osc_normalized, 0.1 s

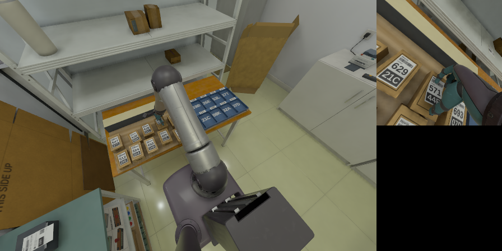R 620 41 832, -13 -1 -99, 99 4 -13, 46, tips 9 -7 124, 25 65 124, 6 44 74, -10 40 66, -22 39 59. Base. Camera 4 120 1619, 49 -26 -83, -47 -88 0

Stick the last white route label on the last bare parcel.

[0.000, 0.000, 0.000, 0.000, 0.000, 0.000, 0.03, 0.000, 0.000, 0.000, -0.013, -0.035, -0.004, 0.000, 0.000, 0.000, 0.000, 0.000, 0.000, 0.000, 0.000, 0.000, 0.000, 0.000, 0.000]
